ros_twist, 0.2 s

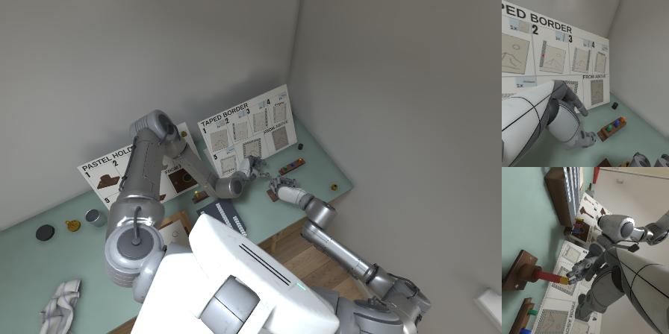R 552 -11 146, 85 30 -44, -27 95 12, 16, tips 16 28 122, 17 74 124, 7 47 78, -11 43 70. L 604 72 103, 37 -67 -64, -88 -48 0, 21, tips 14 -23 134, 17 -74 135, 7 -47 80, -11 -43 72. Base. Camera 57 -23 1139, 46 13 -88, 28 -96 0

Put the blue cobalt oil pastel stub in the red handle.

right_twist: {linear: {x: 0.058, y: -0.112, z: 0.095}, angular: {x: 0.42, y: 0.28, z: -0.33}}
right_gripper: {position: 0.017}
right_thumb: {thumb_x: 0.000, thumb_y: 0.000, thumb_z: 0.000}
right_index: {index_x: 0.000, index_y: 0.000, index_z: 0.000}
right_middle: {middle_x: 0.000, middle_y: 0.000, middle_z: 0.000}
right_ring: {ring_x: 0.000, ring_y: 0.000, ring_z: 0.000}
left_twist: {linear: {x: 0.125, y: -0.075, z: -0.018}, angular: {x: -0.01, y: 0.00, z: -0.34}}
left_gripper: {position: 0.016}
left_thumb: {thumb_x: 0.001, thumb_y: -0.016, thumb_z: -0.007}
left_index: {index_x: 0.006, index_y: 0.053, index_z: -0.012}
left_middle: {middle_x: 0.000, middle_y: 0.002, middle_z: -0.006}
left_ring: {ring_x: -0.001, ring_y: -0.004, ring_z: -0.008}
cmd_vel: {linear: {x: 0.000, y: 0.000}, angular: {z: 0.00}}
